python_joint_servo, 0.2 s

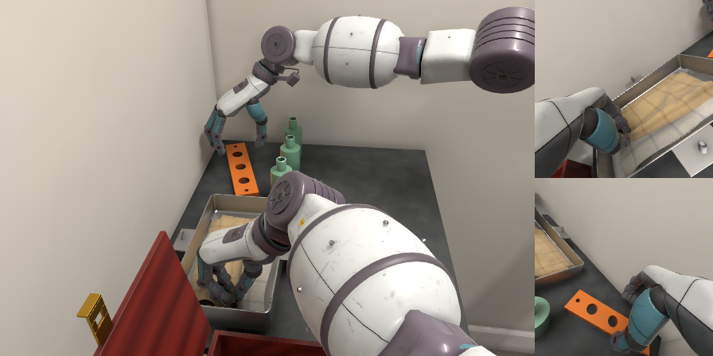R joints 72 22 -22 32 54 -59 -43, 956 -379 79, 0 0 -100, 88 47 1, 73, tips 21 11 153, 30 105 155, 6 105 154. L joints 72 23 -79 79 25 -65 70, 824 18 32, 5 0 -100, -100 -8 -5, 0, tips 22 -49 153, 30 -67 155, 6 -64 154. Torso joints 539. Base. Camera 590 493 622, 27 -78 -57, -95 -30 -3
right.servo_j([1.254, 0.381, -0.382, 0.561, 0.948, -1.028, -0.746])
right.gripper.move(0.073)
right.move_thumb(0.021, 0.011, 0.153)
right.move_index(0.030, 0.105, 0.155)
right.move_middle(0.006, 0.105, 0.154)
left.servo_j([1.254, 0.405, -1.372, 1.379, 0.430, -1.129, 1.225])
left.gripper.move(0.000)
left.move_thumb(0.022, -0.049, 0.153)
left.move_index(0.030, -0.067, 0.155)
left.move_middle(0.006, -0.064, 0.154)
torso.move(0.539)
base.move(0.000, 0.000, 0.000)

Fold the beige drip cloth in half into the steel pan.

right.servo_j([1.255, 0.381, -0.382, 0.559, 0.948, -1.027, -0.748])
left.servo_j([1.251, 0.405, -1.373, 1.379, 0.427, -1.128, 1.226])
left.move_thumb(0.022, -0.062, 0.148)
left.move_index(0.030, -0.057, 0.151)
left.move_middle(0.007, -0.060, 0.152)
